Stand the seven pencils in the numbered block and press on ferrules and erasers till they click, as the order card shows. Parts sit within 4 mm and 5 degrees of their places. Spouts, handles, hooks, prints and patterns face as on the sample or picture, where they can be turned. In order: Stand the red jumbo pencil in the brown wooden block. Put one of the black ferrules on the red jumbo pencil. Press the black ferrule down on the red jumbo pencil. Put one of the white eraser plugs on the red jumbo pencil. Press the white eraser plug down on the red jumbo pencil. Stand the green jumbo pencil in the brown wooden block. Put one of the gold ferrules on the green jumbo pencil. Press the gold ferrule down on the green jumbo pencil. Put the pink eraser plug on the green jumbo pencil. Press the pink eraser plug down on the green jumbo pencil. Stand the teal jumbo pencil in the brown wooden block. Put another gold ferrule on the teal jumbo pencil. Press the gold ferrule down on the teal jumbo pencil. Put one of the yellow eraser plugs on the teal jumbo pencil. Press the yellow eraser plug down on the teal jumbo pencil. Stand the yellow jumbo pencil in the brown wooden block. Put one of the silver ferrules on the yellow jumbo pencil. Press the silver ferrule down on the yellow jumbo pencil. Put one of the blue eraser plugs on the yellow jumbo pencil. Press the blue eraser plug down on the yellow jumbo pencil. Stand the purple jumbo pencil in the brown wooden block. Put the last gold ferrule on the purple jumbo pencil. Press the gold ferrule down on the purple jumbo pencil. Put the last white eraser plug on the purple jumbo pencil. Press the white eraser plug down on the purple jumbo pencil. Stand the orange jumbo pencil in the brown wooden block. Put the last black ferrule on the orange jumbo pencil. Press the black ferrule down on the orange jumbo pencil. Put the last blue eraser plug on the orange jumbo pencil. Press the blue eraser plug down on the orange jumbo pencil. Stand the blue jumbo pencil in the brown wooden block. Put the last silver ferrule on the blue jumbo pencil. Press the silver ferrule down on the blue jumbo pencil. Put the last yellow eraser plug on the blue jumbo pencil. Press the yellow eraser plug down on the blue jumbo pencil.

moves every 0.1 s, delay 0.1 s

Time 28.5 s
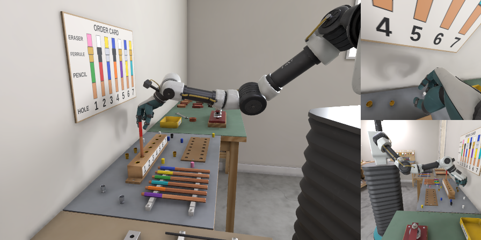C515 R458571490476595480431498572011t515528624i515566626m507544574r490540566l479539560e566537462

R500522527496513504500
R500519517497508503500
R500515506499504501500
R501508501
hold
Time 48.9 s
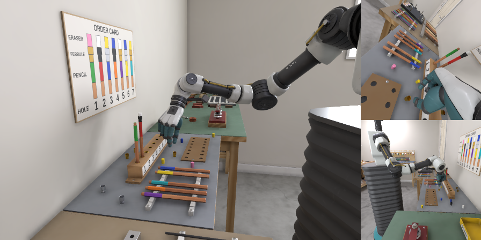C515 R492579460494600502458499409011t516529624i515566626m506543574r490540566l479539560e581536479

R503507501
hold
hold
hold
R501506498
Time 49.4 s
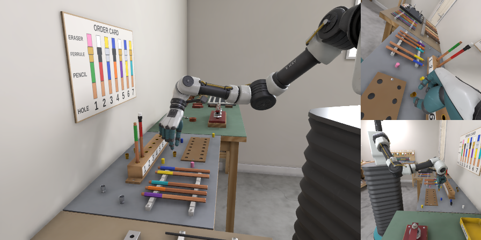C515 R493582462500600500457500410011t516529624i515566626m506543574r490540566l479539560e580536478

R501513497
R501515497
R501511498t499504500i500494500
R501506499
R501502499t500504500i501494500
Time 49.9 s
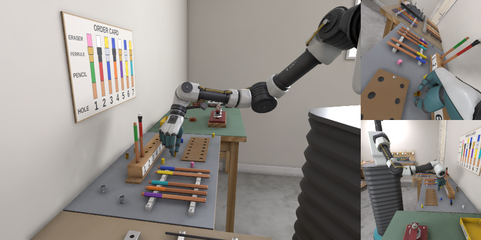C515 R493588461500600500457500410008t515530624i515563626m506543574r490540566l479539560e580539475

Rt500504500i501493500
Rt500504500i501494500
Rt500502499i500496498r500500499
Ri500497498m500500498r500500498l500500499
R500497499m500500497r500500497l500500498
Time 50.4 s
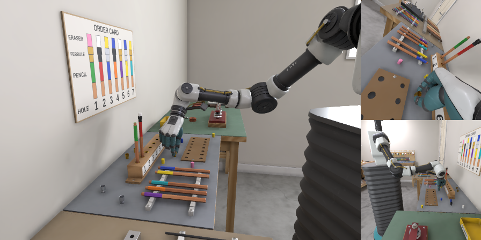C515 R493589461500600500457500410004t515532625i516558626m506544574r490540566l479539560e580539475

R500489499t501503499i500498499
R500479498m500500498r500500498l501500498
R498472492502504500500
R494470484503510500500
R491469476503514500500
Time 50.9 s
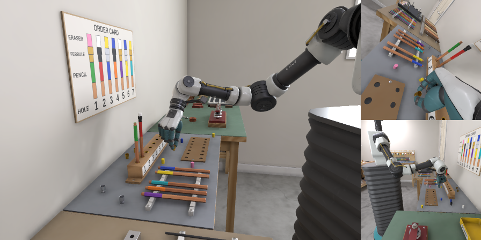C515 R492580459500600502453501412004t515532624i516558625m506544571r490540563l479539557e580538477

R490468472503517501500
R490468470503519501500
R490469470503520501500
R491470471503519502500
R490470472503519502500
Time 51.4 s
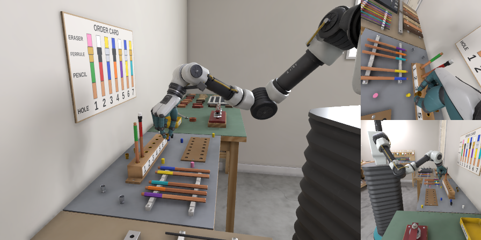C515 R486564445500600507426505433004t515532624i516558625m506544571r490540563l479539557e577543467

R489470473502519502500
R487469472502519502500
R485468473501519501500
R482468475499519501500
R478468479498519501500
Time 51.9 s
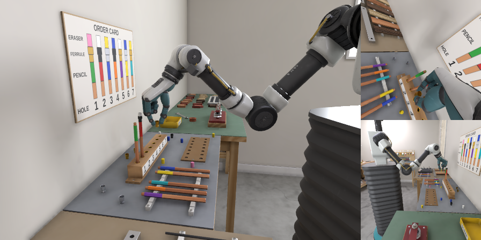C515 R479548430500600509407503463004t515532624i516558625m506544571r490540563l479539557e566546441

R475469482497518501500
R475474486496515501500
R478482490495512501500
R485495495496508501500
R493505497498504501500
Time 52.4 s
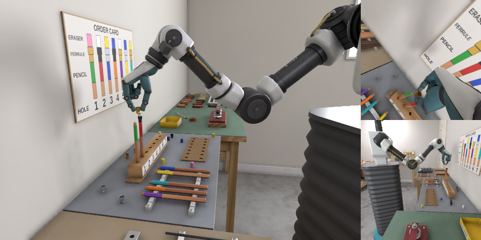C515 R466536423501600501400501490004t515532624i516558625m506544571r490540563l479539557e553536424

hold
R501500499
R501498499
hold
R501500499
R500504499
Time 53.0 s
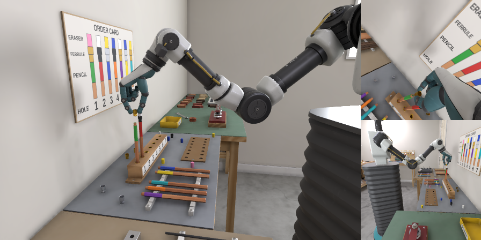C515 R464538422500600500400500492004t515532624i516558625m506544571r490540563l479539557e553535423

R499509499
R500510499
R501508499
R501506499
R501505499
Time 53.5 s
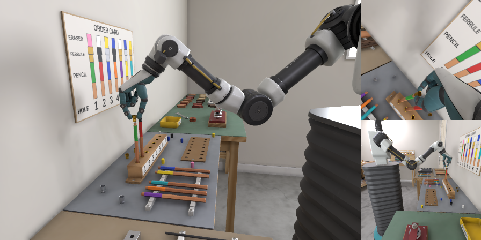C515 R464543422500600500400500492004t515532624i516558625m506544571r490540563l479539557e554537424

R501503499
hold
hold
hold
Rt500502500i500499500
R502499499t500500499i500499500
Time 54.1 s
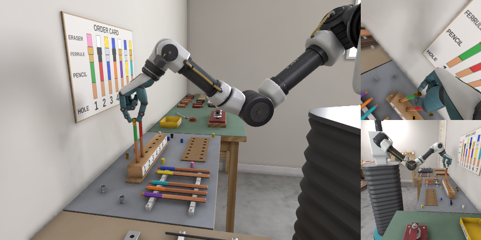C515 R463545422500600500400500492004t515532624i516558625m506544571r490540563l479539557e555538424

Rt500498500i500502500
R502497499
R502495499
R502492499i499503500
R501490499t500501500m500500502r500500502l500500502
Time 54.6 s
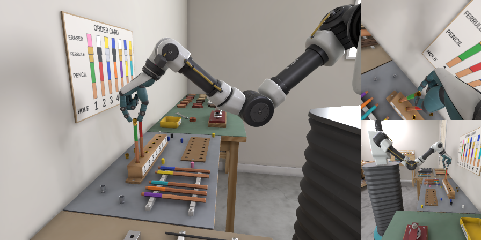C515 R464544422500600500400500492007t515530624i516560625m506544571r490540563l479539557e555538424

R501489499
R501491500m500500502r500500502
R500493500t500504500i501495500m500500502r500500502l500500502
R500497500l500500501
Rt500504500
